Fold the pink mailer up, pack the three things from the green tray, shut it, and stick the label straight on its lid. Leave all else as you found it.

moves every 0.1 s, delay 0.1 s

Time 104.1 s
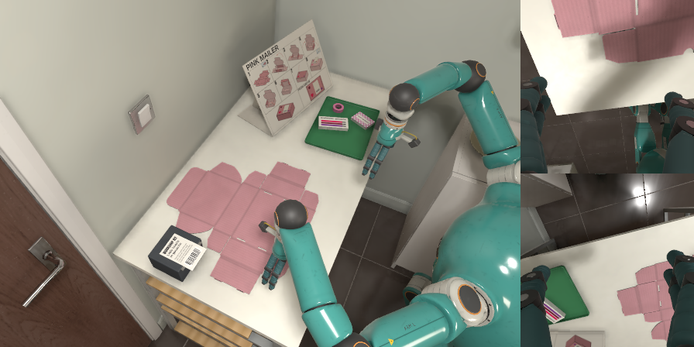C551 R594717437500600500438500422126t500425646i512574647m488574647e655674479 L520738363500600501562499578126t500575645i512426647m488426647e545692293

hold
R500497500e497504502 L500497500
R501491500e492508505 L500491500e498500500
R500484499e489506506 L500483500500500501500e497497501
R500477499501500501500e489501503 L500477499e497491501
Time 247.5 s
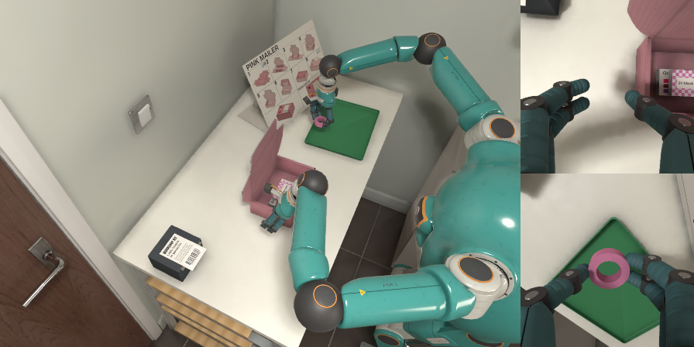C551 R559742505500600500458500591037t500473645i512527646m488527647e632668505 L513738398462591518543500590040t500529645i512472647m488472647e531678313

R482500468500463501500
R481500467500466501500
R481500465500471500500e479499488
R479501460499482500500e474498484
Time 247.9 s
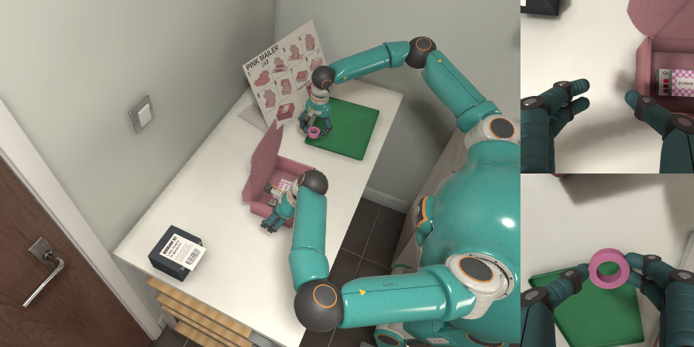C551 R550742489500600500414500552037t500473645i512527646m488527647e624669501 L513737398462591518543500590040t500529645i512472647m488472647e531678313

R477501455499493500500
R477503452
R477503451
R476502452
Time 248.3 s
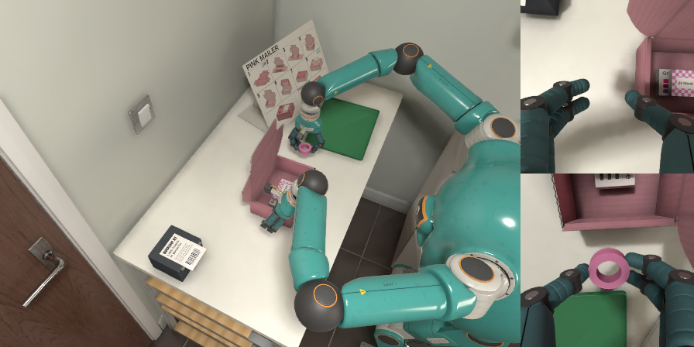C551 R541743469500600499409501542037t500473645i512527646m488527647e612669493 L513738398462591518543500590040t500529645i512472647m488472647e532678313

R476501451
R476502451e470501467
R477502453
R481502461
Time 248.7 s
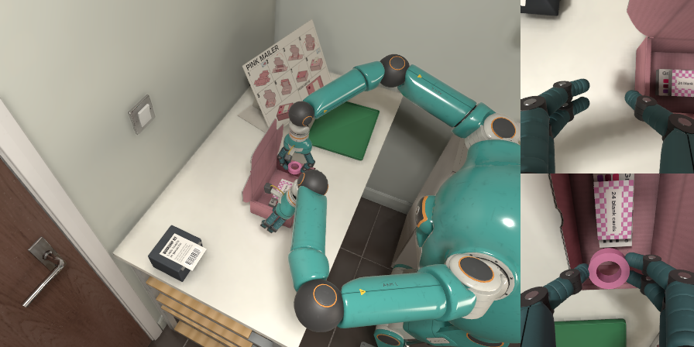C551 R531744448500600499409500542037t500473645i512527646m488527647e599670481 L513738398462591518543500590040t500529645i512472647m488472647e531678313

R486500471
R493501485
hold
hold
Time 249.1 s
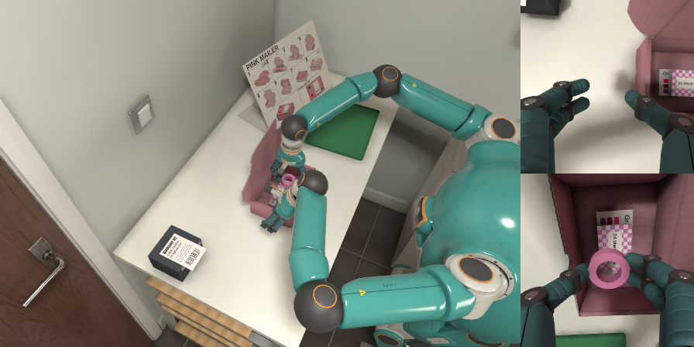C551 R526745438500600499409500542037t500473645i512527646m488527647e593672471 L513737398462591518543500590040t500529645i512472647m488472647e531678313

hold
R498505501
R497510502
R496517502501499500500
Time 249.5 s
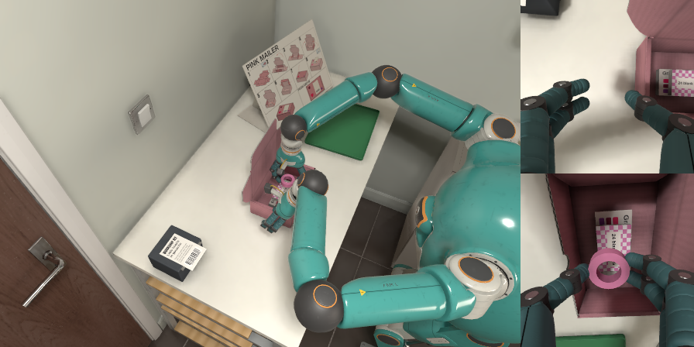C551 R526746438500600499409500542037t500473645i512527646m488527647e592672471 L513737398462591518543500590040t500529645i512472647m488472647e531678313

R496520502
R498522501500500500500
R499521501
R500517500
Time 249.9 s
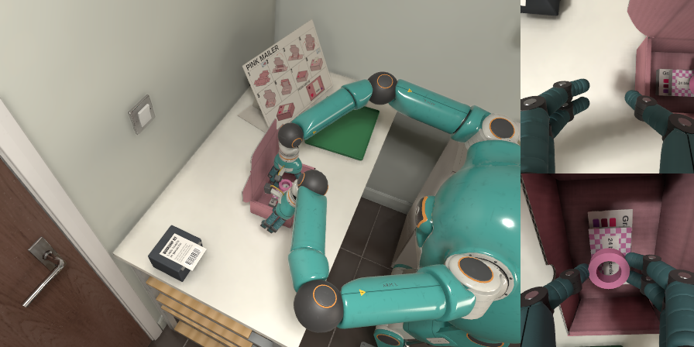C551 R525754439500600500409500541037t500473645i512527646m488527647e591677470 L513738398462591518543500590040t500529645i512472647m488472647e531678313

R501512500
R500507500
R500505500
hold
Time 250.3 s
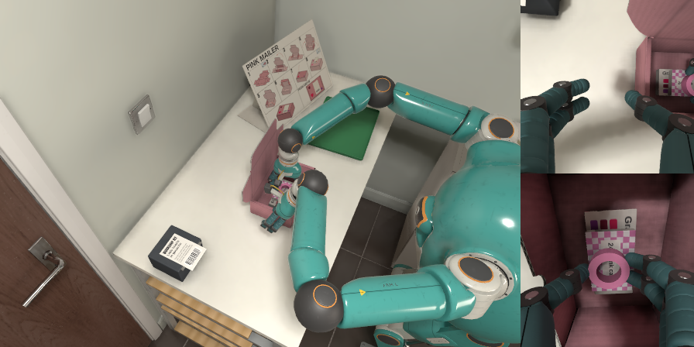C551 R525759439500600500409500541037t500473645i512527646m488527647e590681469 L513737398462591518543500590040t500529645i512472647m488472647e531678313

hold
Rt500507498i500495499m500494498 Lt500504500i500496500m500496500
Rt500502500i500498500m500498500 Lt500508500i500492500m500492500
Rt500499500i500501500m500501500
Rt500498500i500502500m500502500
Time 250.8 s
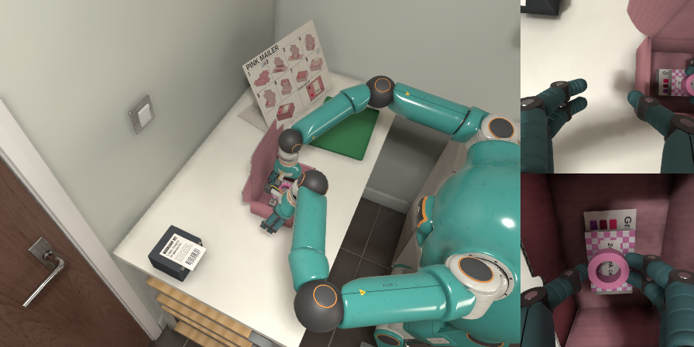C551 R525759439500600500409500541038t500472646i512527646m488527646e590681469 L513738398462591518543500590049t500533645i512468647m488468647e531678313

R500502500t500497500i500504500m500504500
Rt500496500i500505500m500505500
Rt500492500i500510501m500509501
Rt500494500i500510501m500510501
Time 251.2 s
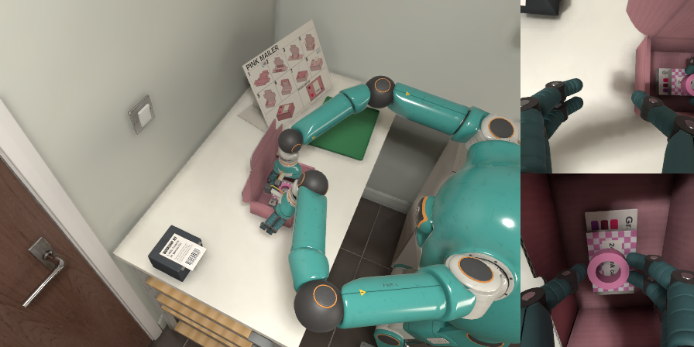C551 R525759438500600500409500541043t500469646i512529646m488529646e590681469 L513738398462591518543500590055t500536645i512465647m488465647e531678313

Ri500510501m500509501
Ri500508500m500507500
Rm500505500
R500499501
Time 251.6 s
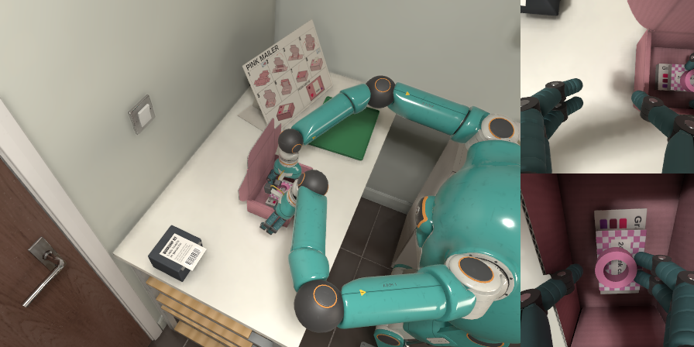C551 R525759438499600500409499541058t500464646i512539646m488538646e590681469 L513737398462591518543500590055t500536645i512465647m488464647e531678313

R501494501i500502500 L500500500500501500500
R501483500i500498500m500499500 L499498500501505500500
R502473500i500495500m500496500 L497496499502511501500
R505466503499500500500 L494493498503521501500
